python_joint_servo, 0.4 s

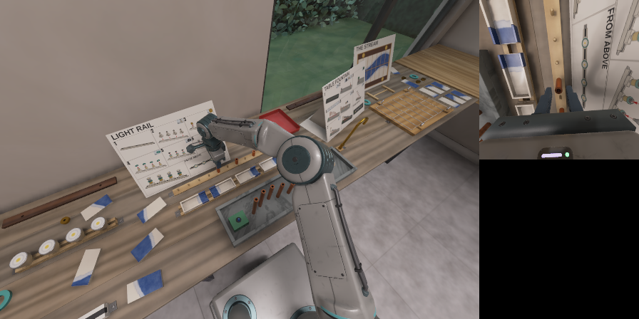R joints -64 63 47 68 -45 67 -68, 87 643 80, 0 -1 -100, 0 100 -1, 28. Torso joints 516. Base. Head 60 54. Camera -41 213 717, 29 51 -81, 87 -50 0
arm.servo_j([-1.125, 1.095, 0.816, 1.190, -0.781, 1.174, -1.189])
arm.gripper.move(0.028)
torso.move(0.516)
base.move(0.000, 0.000, 0.000)
head.move(1.051, 0.949)

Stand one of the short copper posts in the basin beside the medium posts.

arm.servo_j([-1.138, 1.134, 0.787, 1.199, -0.803, 1.127, -1.174])
